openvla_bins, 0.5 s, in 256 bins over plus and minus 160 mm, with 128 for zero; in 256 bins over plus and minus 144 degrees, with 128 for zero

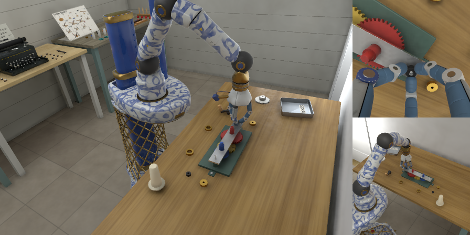R 250 12 1001, 8 82 57, 51 -52 68, 14, tips 0 -16 146, 13 7 146, -12 7 146. Base. Camera 1504, -8 -82 -57

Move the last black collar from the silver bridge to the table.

127 118 121 128 128 128 0 128 128 128 128 128 128 128 128 128 128 128 128
